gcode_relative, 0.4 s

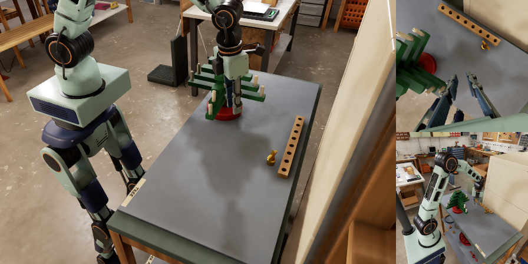R 525 113 187, 9 11 -99, 73 -68 -1, 27. Base. Camera 750 -615 707, -33 69 -64, 91 42 -1

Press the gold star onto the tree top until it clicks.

G91 G1 X85.0 Y-17.6 Z-39.2 A0.0 B-0.3 C14.7 S26.8
